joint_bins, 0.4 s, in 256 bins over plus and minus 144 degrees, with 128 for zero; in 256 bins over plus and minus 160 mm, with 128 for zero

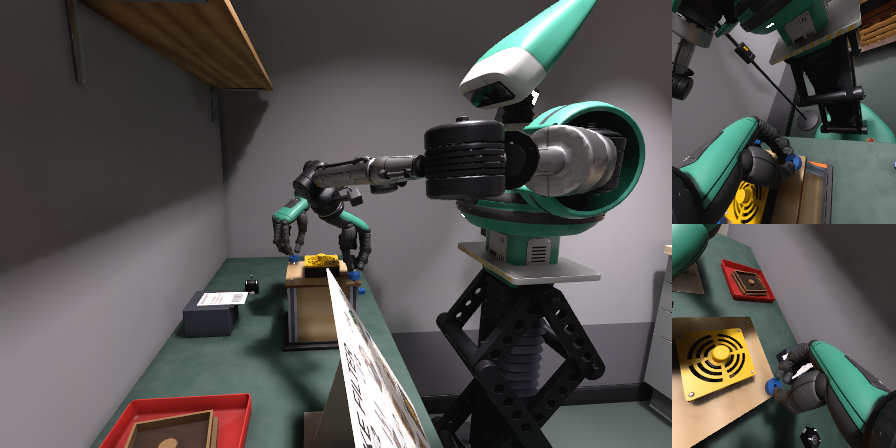R joints 67 47 -66 102 67 -64 12, 519 -111 195, -1 -2 -100, 78 63 -2, 11, tips 15 34 124, 23 59 125, 6 60 125, -10 41 66, -21 39 59. L joints 93 31 -99 92 129 -79 -88, 376 29 196, 0 0 -100, 79 61 0, 8, tips 15 -35 124, 23 -58 125, 6 -58 125, -10 -41 66, -21 -40 59. Torso joints 366. Base. Camera 479 788 450, -8 -98 -21, -100 8 0

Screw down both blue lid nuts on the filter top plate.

128 127 128 126 133 128 119 10 128 126 130 129 128 129 128 128 129 127 128 129 128 128 129 128 131 127 131 128 134 135 21 128 130 129 128 128 128 128 127 129 128 129 128 128 129 128 129 128 128 128
